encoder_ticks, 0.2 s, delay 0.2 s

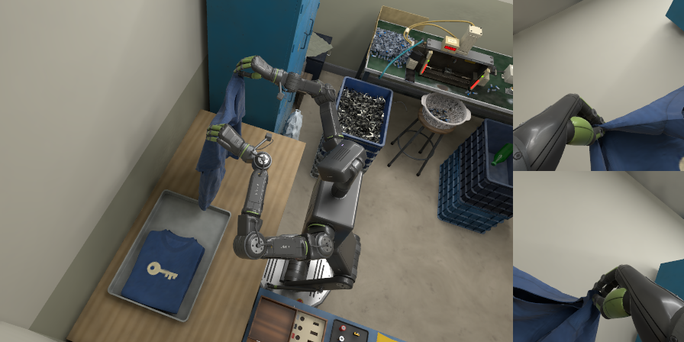R joints 122 61 -75 103 -130 51 -130, 552 -278 1504, 88 9 -47, 47 5 88, 0, tips 17 49 120, 24 59 126, 4 53 124, -12 50 122, -28 52 109. L joints 121 30 -81 106 28 -68 87, 549 14 1470, 86 -28 -44, -46 -2 -89, 0, tips 13 -43 124, 22 -50 126, 3 -51 125, -12 -47 122, -28 -48 109. Torso joints 468. Base. Camera 237 773 2490, 9 -53 -84, -95 -30 9
3440,2744,1194,3218,565,2634,564,0,17,49,120,24,59,126,4,53,124,-12,50,122,-28,52,109,3430,2385,1124,3250,2363,1271,3041,0,13,-43,124,22,-50,126,3,-51,125,-12,-47,122,-28,-48,109,468,0,0,2048

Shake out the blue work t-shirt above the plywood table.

3424,2772,1196,3238,584,2608,556,0,19,69,109,20,38,117,5,47,121,-12,50,122,-28,53,109,3478,2388,1121,3203,2447,1328,2904,0,20,-77,107,18,-29,116,5,-41,120,-12,-47,122,-28,-48,109,468,0,0,2048
